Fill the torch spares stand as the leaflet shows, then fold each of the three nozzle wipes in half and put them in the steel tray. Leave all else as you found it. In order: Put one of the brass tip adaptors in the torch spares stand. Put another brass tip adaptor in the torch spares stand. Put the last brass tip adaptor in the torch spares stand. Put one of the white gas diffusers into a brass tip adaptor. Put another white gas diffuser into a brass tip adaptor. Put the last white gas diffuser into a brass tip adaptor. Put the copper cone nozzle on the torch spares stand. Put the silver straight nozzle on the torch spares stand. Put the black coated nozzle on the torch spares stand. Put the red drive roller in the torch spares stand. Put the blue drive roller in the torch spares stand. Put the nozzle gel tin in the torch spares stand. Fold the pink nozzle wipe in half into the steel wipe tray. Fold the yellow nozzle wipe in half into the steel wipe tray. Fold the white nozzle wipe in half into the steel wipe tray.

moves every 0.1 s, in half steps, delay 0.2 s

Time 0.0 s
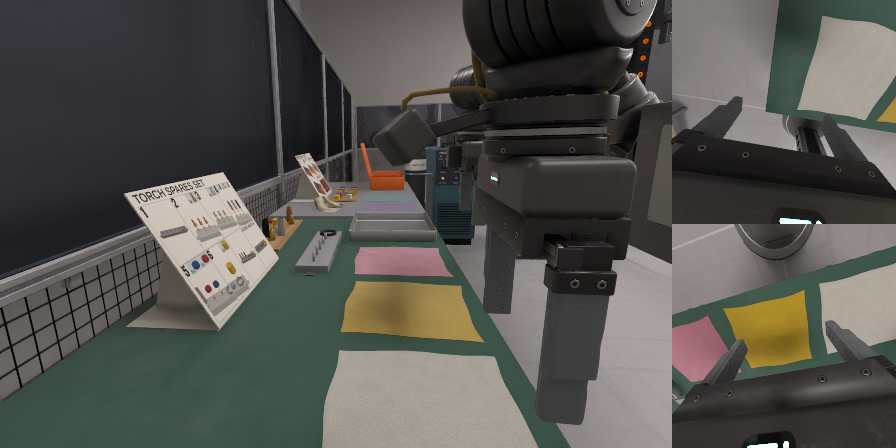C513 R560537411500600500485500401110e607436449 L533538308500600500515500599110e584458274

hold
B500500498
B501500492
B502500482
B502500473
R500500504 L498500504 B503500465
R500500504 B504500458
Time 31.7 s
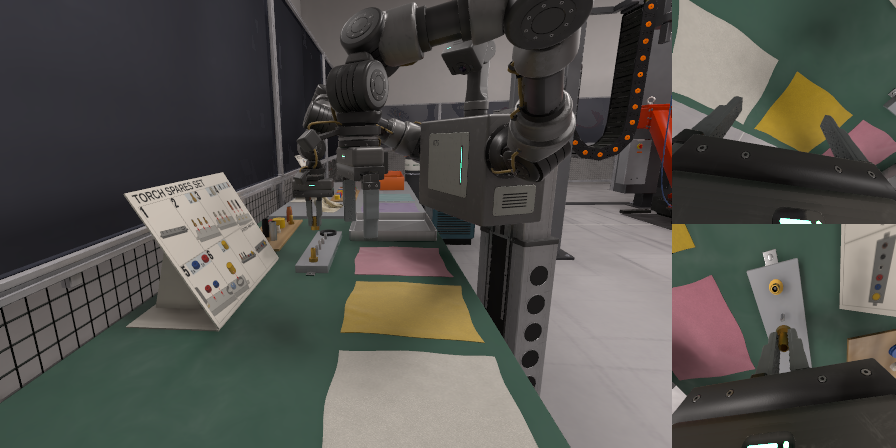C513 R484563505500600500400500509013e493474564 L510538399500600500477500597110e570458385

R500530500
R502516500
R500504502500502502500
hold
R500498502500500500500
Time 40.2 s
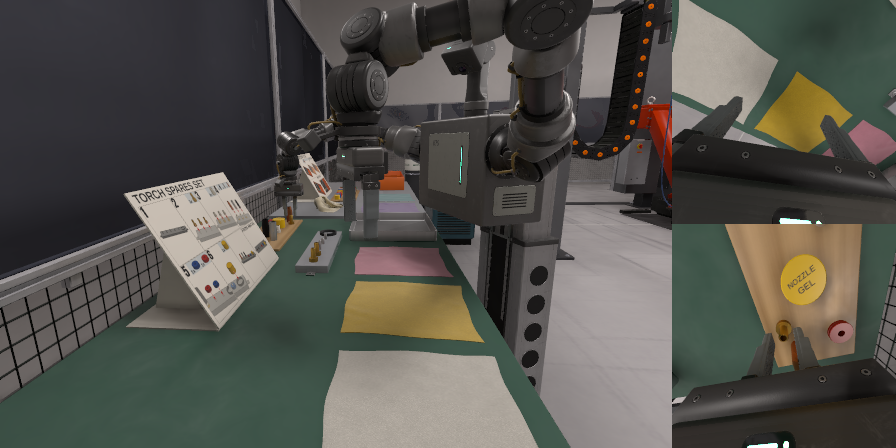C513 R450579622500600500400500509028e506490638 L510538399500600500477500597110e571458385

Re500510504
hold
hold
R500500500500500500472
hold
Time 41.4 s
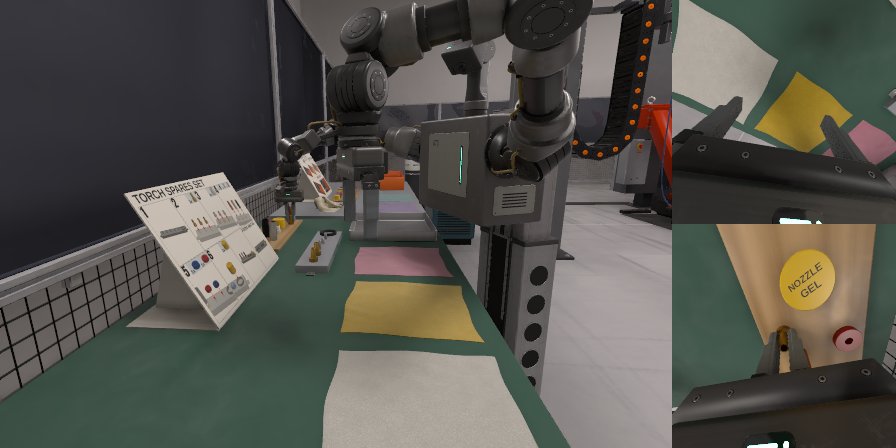C513 R450584622499600500400499509013e506493638 L510538399500600500477500597110e570458385

R502440500
R502428500
R500424498
R502434496
R502446492
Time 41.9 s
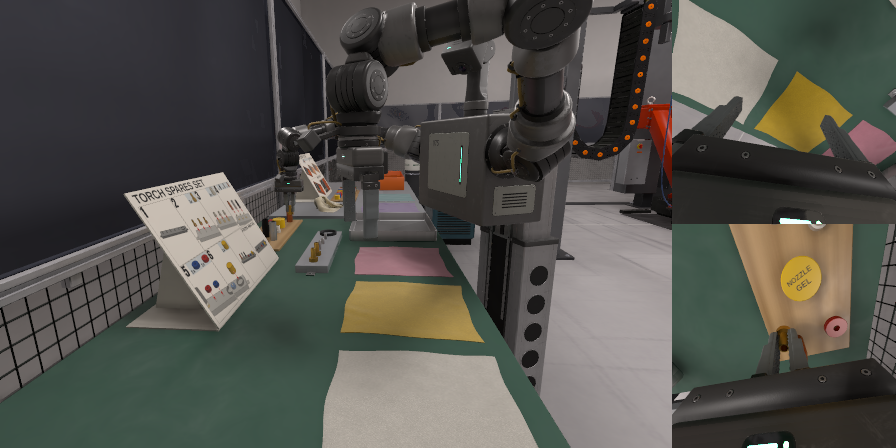C513 R450571622499600500400499509013e508487639 L510538399500600500477500597110e570458385

R505462484
R509472474e504474490
R514484463e504472490
R518490453e502478490
R523496437
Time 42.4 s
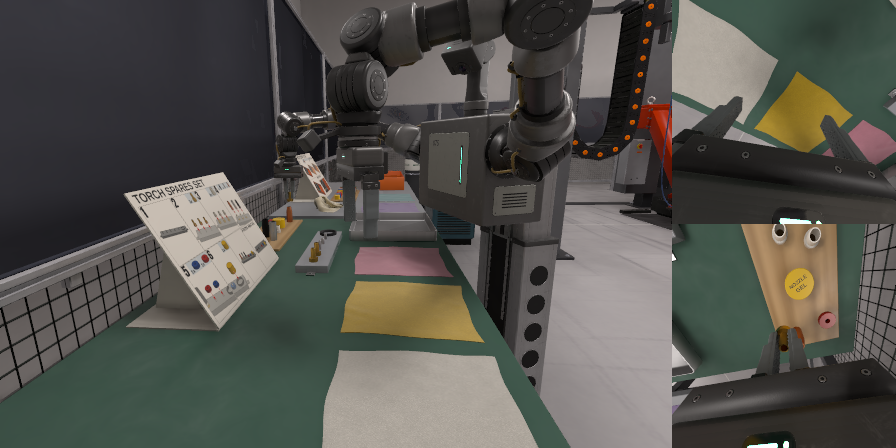C513 R451559618499600500400499509013e509480637 L510538399500600500477500597110e570458385

R526498423
R530500410
R533500402500500498500
R535500400
R535498400
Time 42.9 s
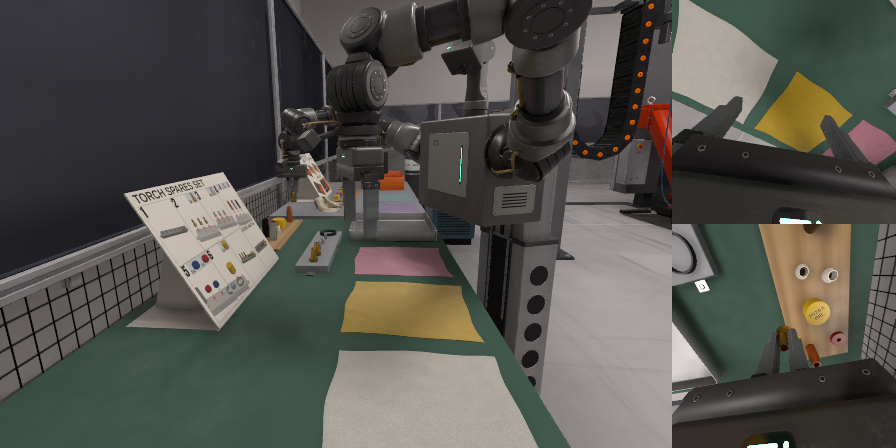C513 R457557601499600501400499509013e508477633 L510538399500600500477500597110e570458385

R535500400e482476451
R533500400e483466441
R535498400e481472439
R535498398
R533500400
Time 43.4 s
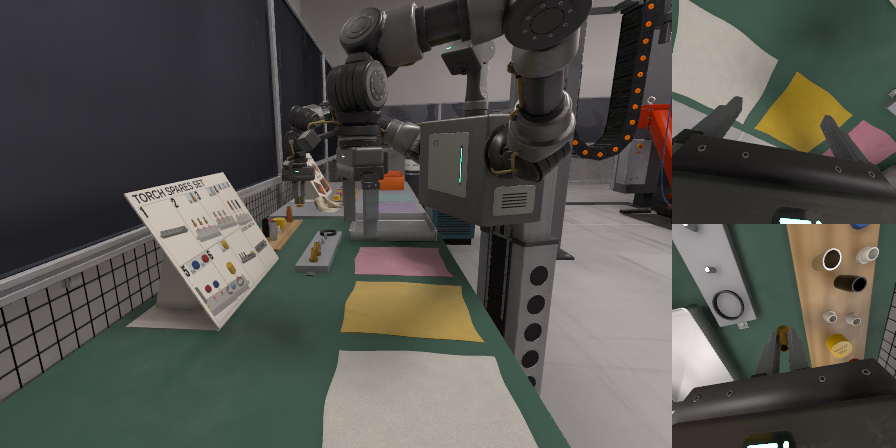C513 R466558575500600501400499510013e503472621 L510538399500600500477500597110e570458385

R533502402
R535500400
R535500400
R535498400e486492417
R532500406e492490416
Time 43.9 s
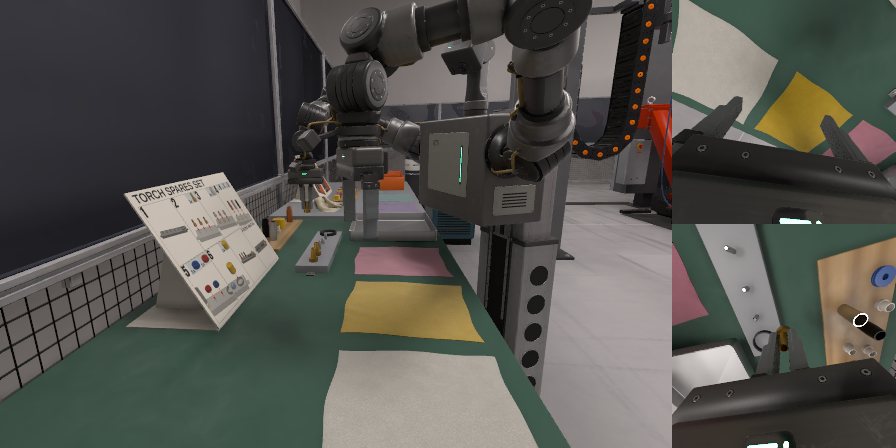C513 R475558548500600501400499510013e497469603 L510538399500600500477500597110e570458385

R528500419
R525502433
R518506449
R512514461
R509524474
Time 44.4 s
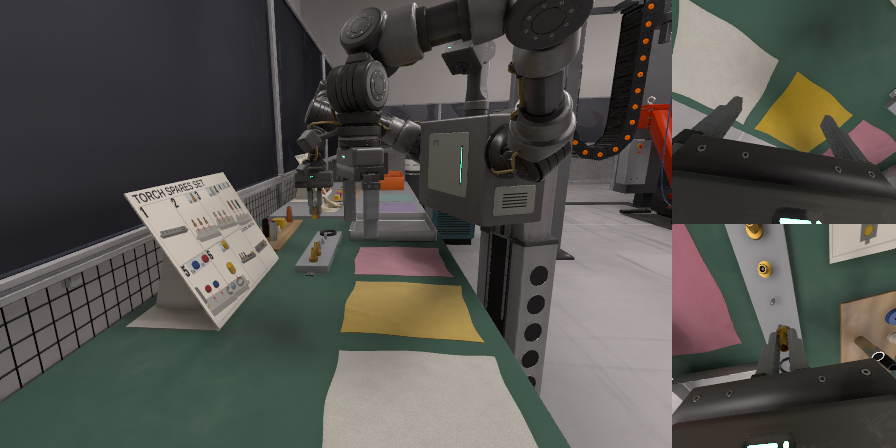C513 R484558525500600501400500510013e494468583 L510538398500600500477500597110e570458385

R507534482
R504544490
R502550498
R500544502
R500532502
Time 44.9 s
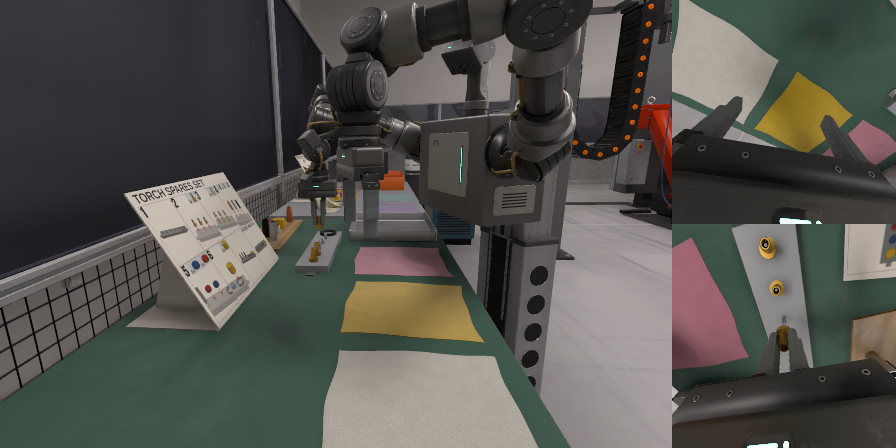C513 R486565518500600501400500509013e492473575 L510538399500600500477500597110e570458385

R500516500
hold
hold
hold
R500502502
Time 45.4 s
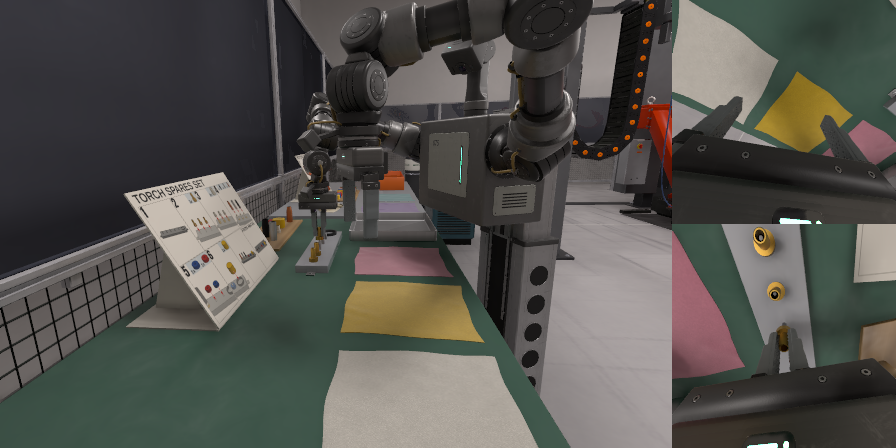C513 R486573518500600500400500509013e490478575 L510538399500600500477500597110e570458385

R500506502500498498500
R500510500
R500512500
R500512500
R500512500
R500510500
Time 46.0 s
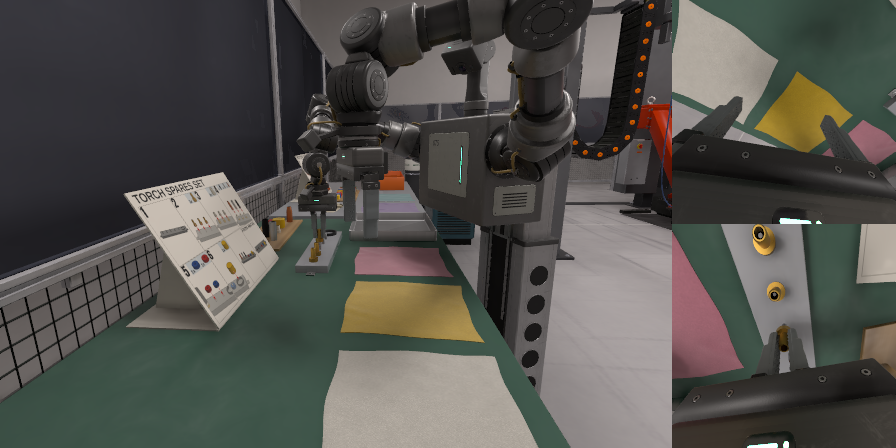C513 R486574519501600500400501509013e489479574 L510538399500600500477500597110e570458385

R500510500
R500510500
R500512500
R502512500
R502512500
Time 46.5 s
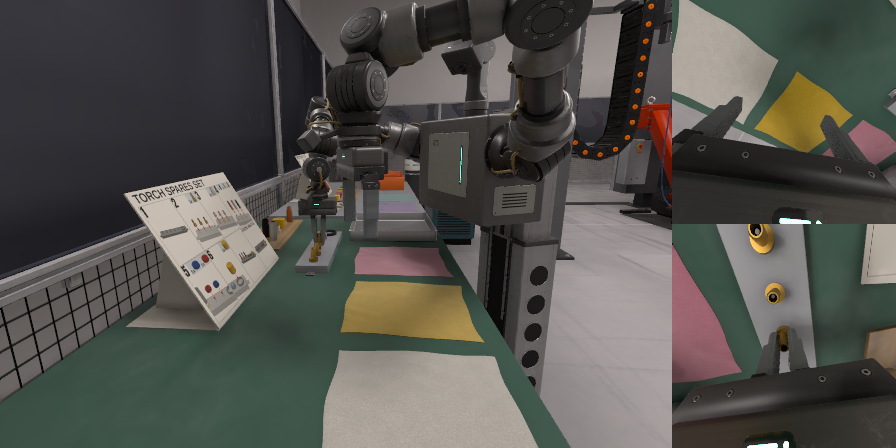C513 R486577519501600500400500509013e489482574 L510538399500600500477500597110e570458385

R500508500
R500506502
R500504502
hold
R500502500
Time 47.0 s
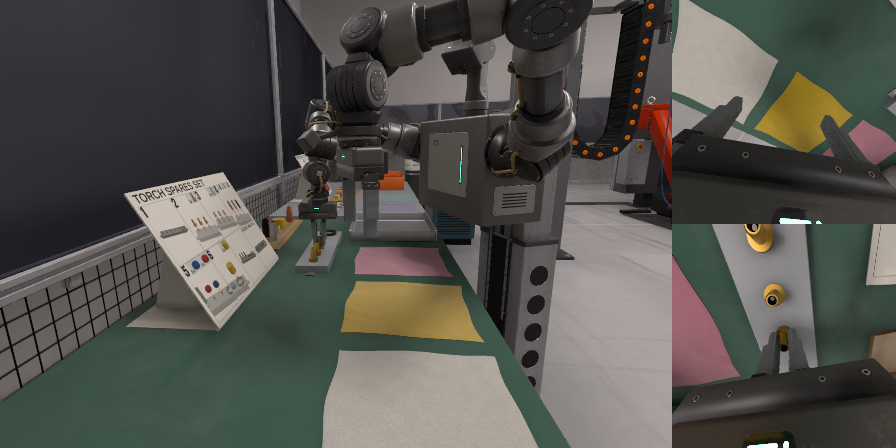C513 R486580519501600500400501509013e488484574 L510538399500600500477500597110e570458385

R500502500
R500502500
hold
hold
R500502500500500500515
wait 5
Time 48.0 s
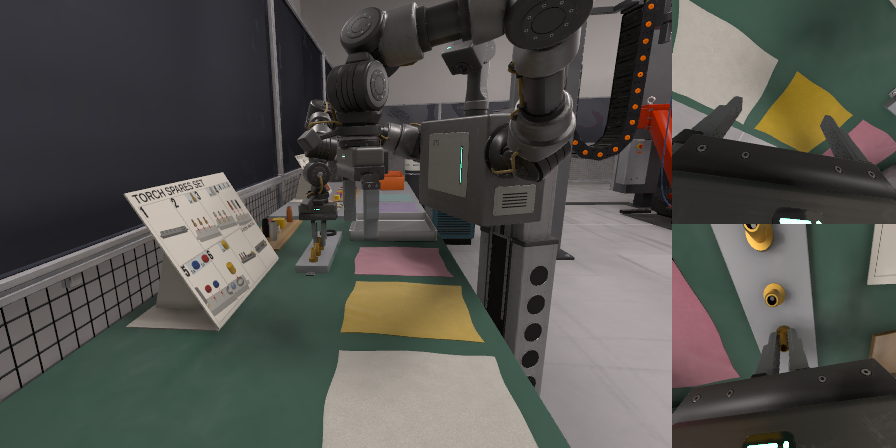C513 R486581519500600500400500509013e488484574 L511538399500600500477500597110e570458385

hold
hold
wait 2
R500490500500500500506
R500478500
R500460500
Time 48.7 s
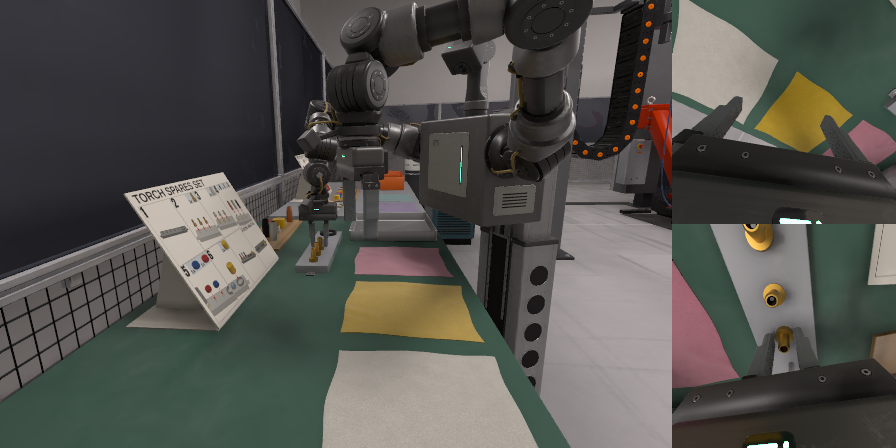C513 R486581519500600500400500509028e488484573 L510538399500600500477500597110e570458385

R502448500e514458507
R500442502
R500444502
R496452506
R491462512
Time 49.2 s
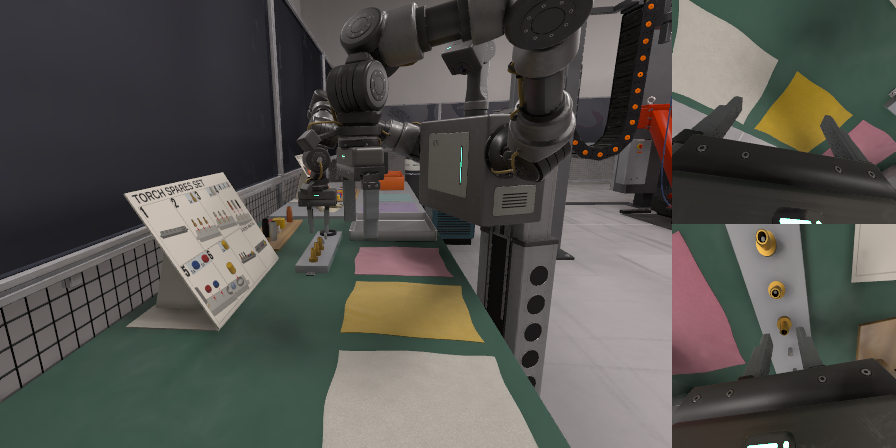C513 R486569519500600500400500509034e491476575 L511538399500600500477500597110e570458385

R487474521
R483482529
R476492539
R468498548
R461504562
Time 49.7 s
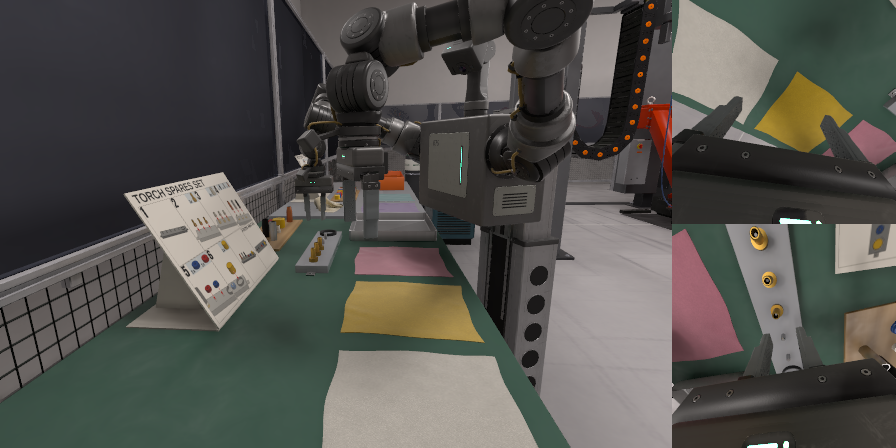C513 R483561524500600500400500508034e493471580 L510538399500600500477500597110e570458385

R455504572
R450504580
R448504583e509502560
R448506583e511500556
R446504585
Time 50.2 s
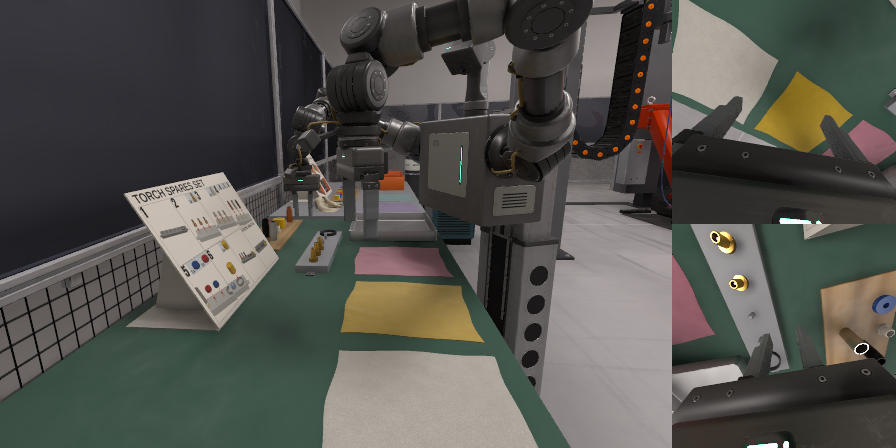C513 R471562541501600500400501509034e493472594 L510538399500600500477500597110e570458385

R446504585
R448504585
R448504585500502502500
R448504583
R448504581
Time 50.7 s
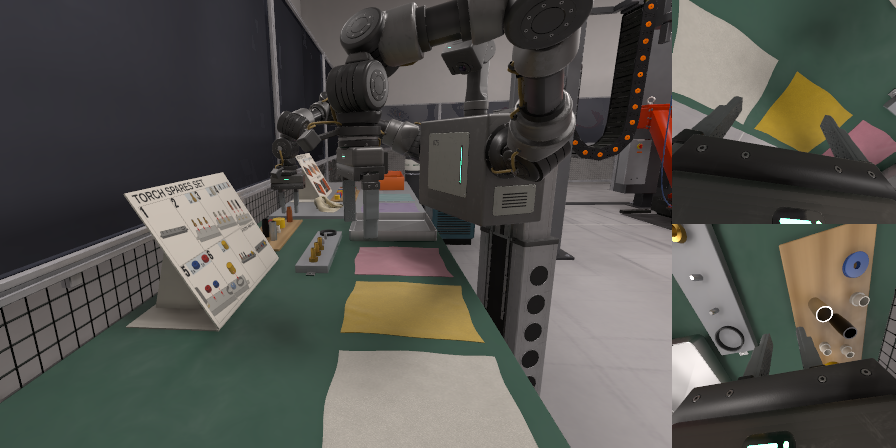C513 R458563561501600500400501509034e495474607 L510538399500600500477500597110e570458385

R452506576
R459504566
R467502554
R476502537
R485502525e496514506
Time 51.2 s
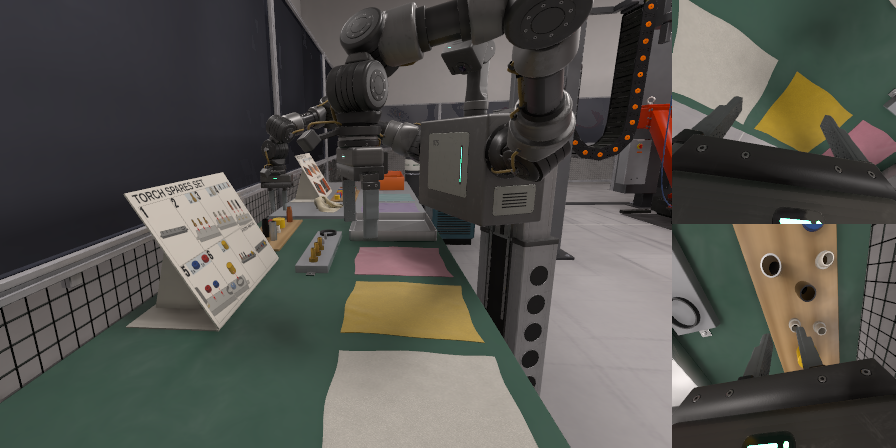C513 R445564583500600500400500509034e496477613 L510538399500600500477500597110e570458385

R493500512
hold
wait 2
R500500500
R500502500
R500508500
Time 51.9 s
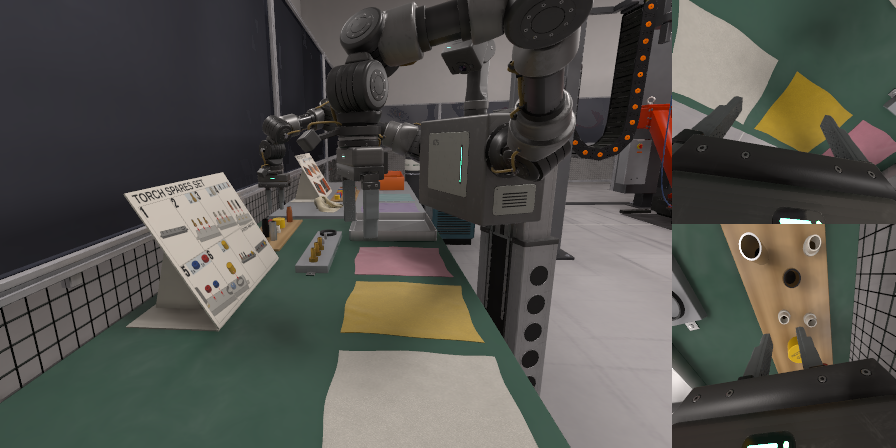C513 R442564588500600500400500509034e496479614 L510538399500600500477500597110e570458385

R500518500
R500530500
R500540500
R500548500
R500554500
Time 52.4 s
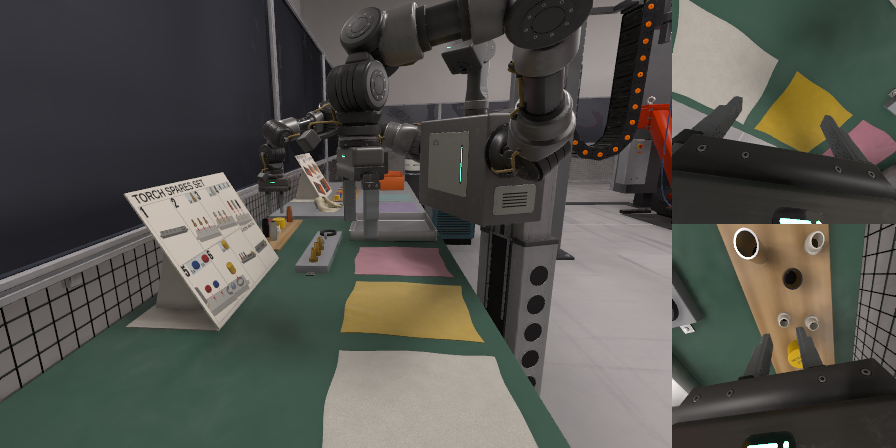C513 R442569587500600500400500509034e495481614 L510538399500600500477500597110e570458385

R500550500498498500500e492540508
R500544500e492542508
R500534500
R500522500
R502510500
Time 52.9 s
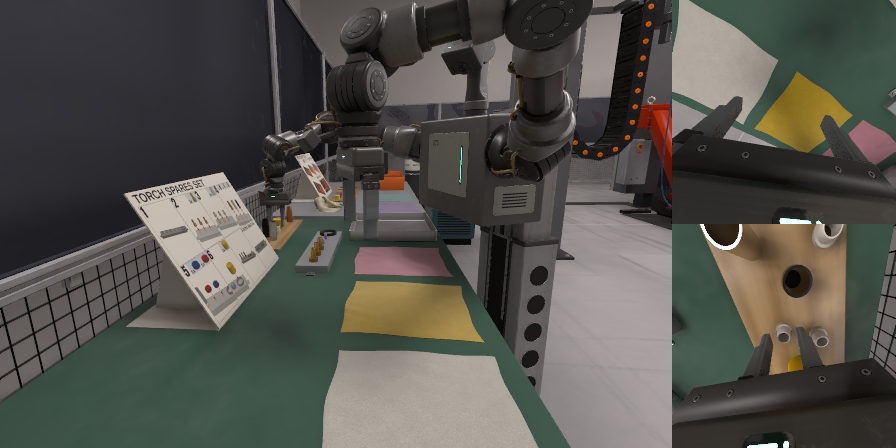C513 R441582587500600499400501509034e493490615 L510538399500600500477500597110e570458385

hold
R500500500
hold
R500500500500500500466
hold
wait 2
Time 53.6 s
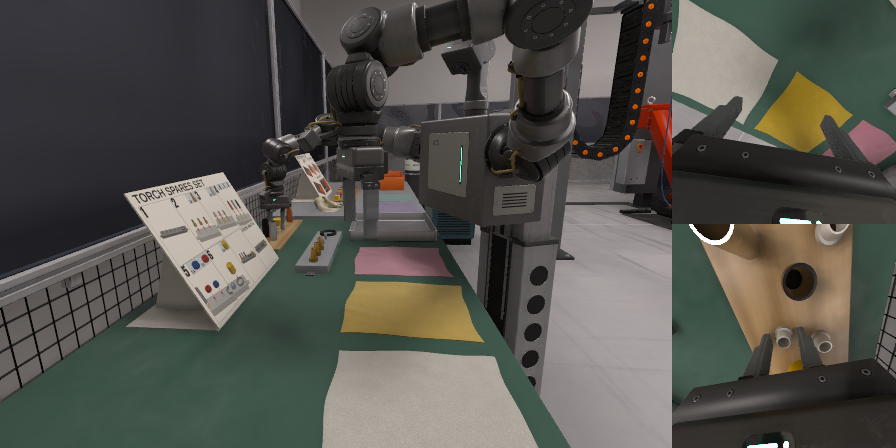C513 R442584587500600499400500509034e492493615 L510538399500600500477500597110e570458385

hold
hold
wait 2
R500488500
R500476500
R500458500
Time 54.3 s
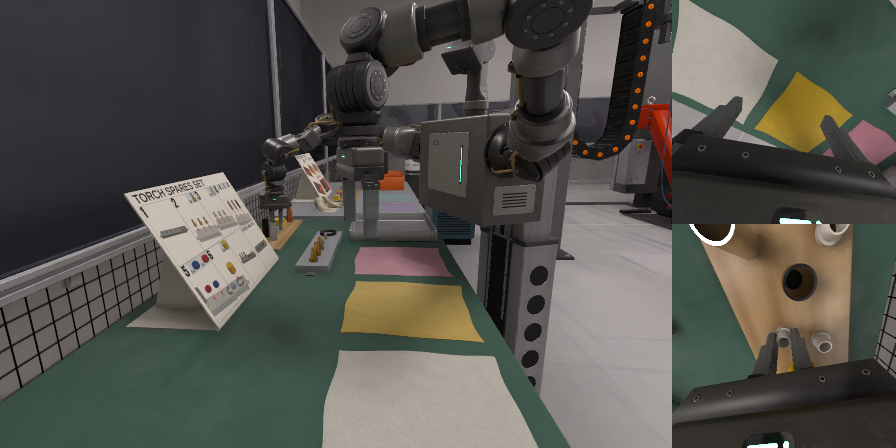C513 R442584587500600499400500509018e492492615 L510538399500600500477500597110e570458385

R502444500
R500432498
R500426498
R502434498
R504446494
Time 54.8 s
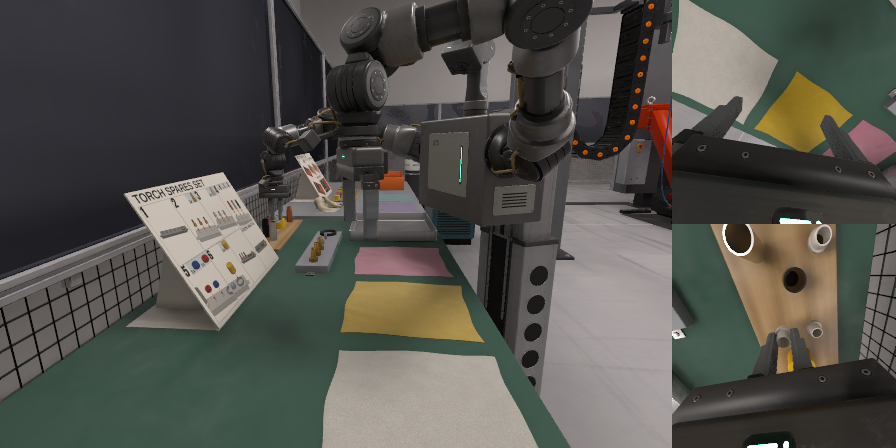C513 R441572587500600499400500509018e494486615 L510538399500600500477500597110e570458385

R507460488
R511470479
R517482471
R522488461
R529494447e503478486
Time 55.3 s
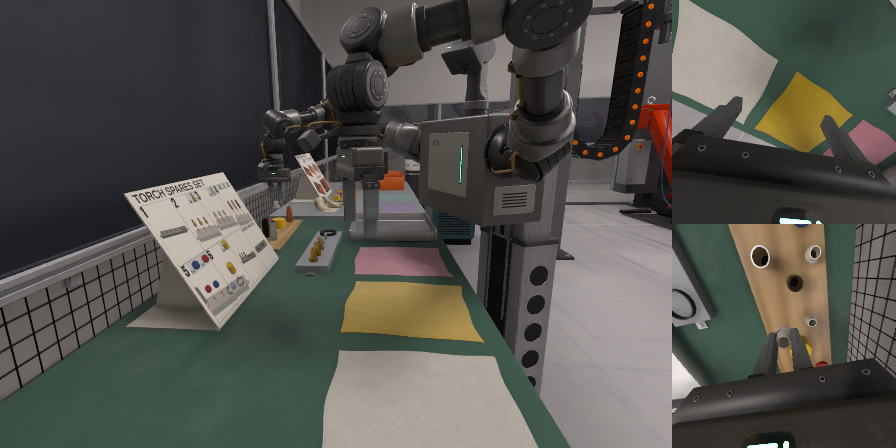C513 R443559585500600499400500509018e496478614 L510538399500600500477500597110e570458385

R535498434e503474478
R544500422
R548500414
R550500412
R550500412
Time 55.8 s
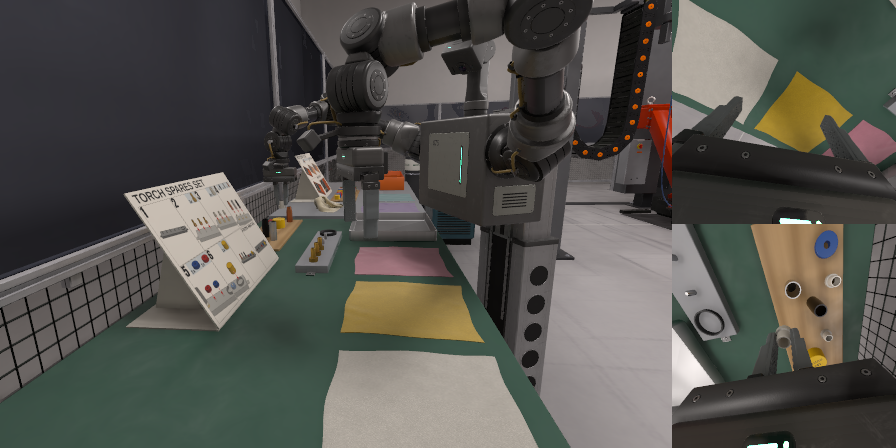C513 R451558570500600500400500509018e497474610 L510538399500600500477500597110e570458385

R550500410500500500500
R550500410e491488442
R550500410e499474436
R550498408e501476430
R548498410e497488430
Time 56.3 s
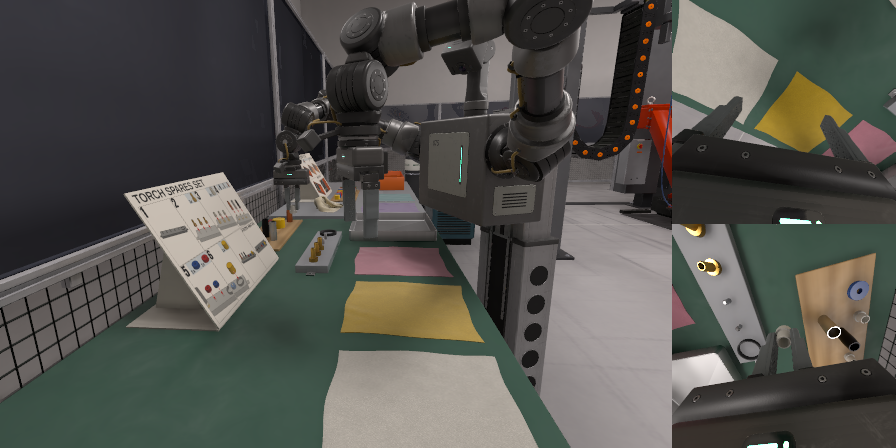C513 R463558549499600500400499509018e494472598 L510538399500600500477500597110e570458385

R544500410e497496428
R536502406
R527500403
R523498401500502500500
R519500405
